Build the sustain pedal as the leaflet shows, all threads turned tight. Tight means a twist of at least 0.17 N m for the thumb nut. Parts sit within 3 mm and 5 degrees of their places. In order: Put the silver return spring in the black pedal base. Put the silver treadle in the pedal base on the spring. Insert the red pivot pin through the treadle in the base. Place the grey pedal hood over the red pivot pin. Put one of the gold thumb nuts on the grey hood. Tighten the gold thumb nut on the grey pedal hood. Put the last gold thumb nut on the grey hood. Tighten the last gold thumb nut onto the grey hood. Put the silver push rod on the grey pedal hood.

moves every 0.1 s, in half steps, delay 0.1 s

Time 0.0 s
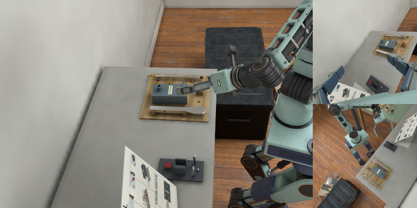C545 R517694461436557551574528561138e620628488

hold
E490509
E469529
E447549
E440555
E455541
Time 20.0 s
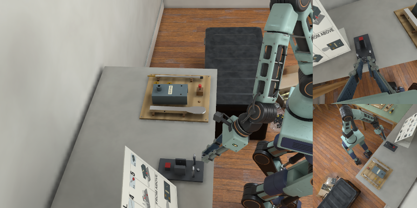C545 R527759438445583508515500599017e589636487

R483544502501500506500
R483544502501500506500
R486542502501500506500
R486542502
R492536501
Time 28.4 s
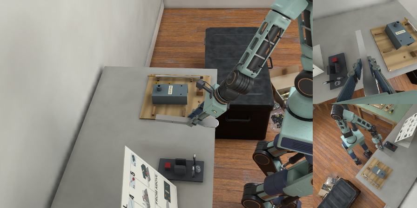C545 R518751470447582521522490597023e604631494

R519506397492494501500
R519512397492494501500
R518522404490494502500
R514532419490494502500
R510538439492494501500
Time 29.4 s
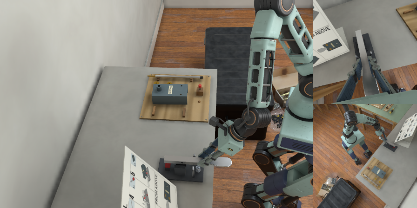C545 R525763438445583508515500599023e581640490

hold
hold
hold
R498500499
R494504501502500501500
R492506501
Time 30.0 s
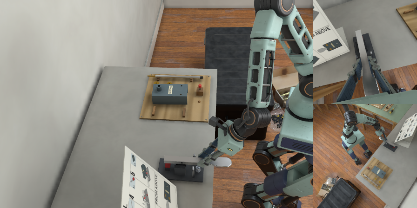C545 R524764438445583509515500599023e580641490

R494508501500500503500
R494508501
R497508500
R498508499
R500510500
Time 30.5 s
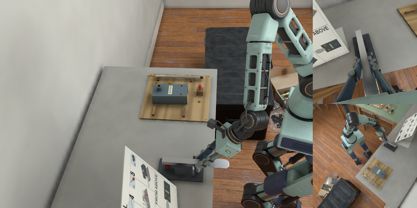C545 R523766438444583509515500599023e577643490

R500510500
R500510500
R500510500
R500510500
R500510500
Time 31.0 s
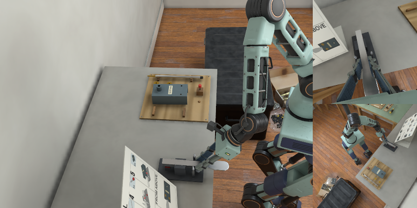C545 R523769438444583509515500599023e574645489

R500510500
R500508500
hold
R500498500
hold
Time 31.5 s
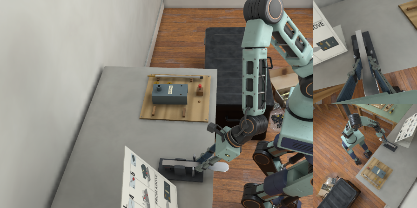C545 R523771438444582509515500599023e573645489

hold
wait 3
R500500500500500500510
R500500500500500500507
hold
hold
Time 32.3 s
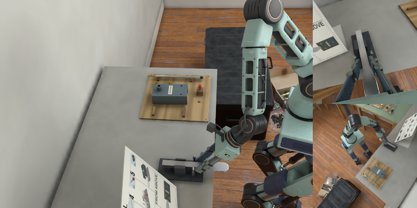C545 R522771438444583509515500599031e573645489

hold
hold
R508482499
R516464500500502500500
R517452504497514497500
R516450513493528492496
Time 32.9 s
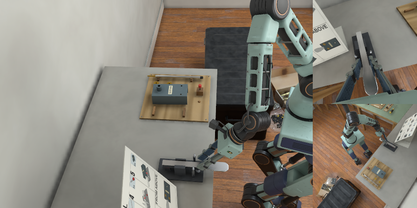C545 R525762439446584511522501597031e580641489

R513454526490542490500
R511460537488554490500
R509468543488560490500e520492513
R507474546489560491500e507498513
R505478548492562494500
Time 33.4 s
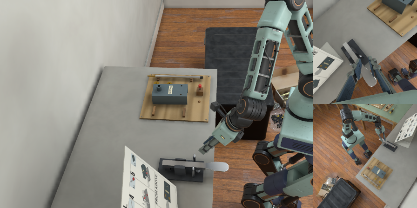C545 R528753449462589524564507576027e589636492

R504482547494562495500
R504486547497564497500
R502488548499564502500
R504488547500564503500
R504488547502566504500
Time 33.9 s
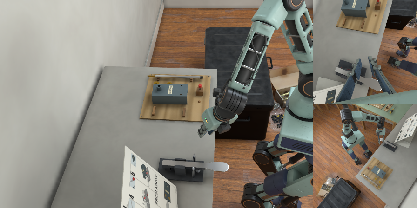C545 R529749463484590540598508520027e587637492

R502490548504566508500
R501490547505566509500
R502490545508566512500
R502492548510568516500e482510501
R502494548511568519500
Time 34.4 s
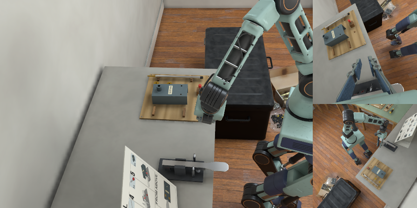C545 R529746476503587550589521459027e583639492

R503494551512568520500
R501494550516570525500
R501494550516568528500
R502494552516568531500
R502496555518568535500
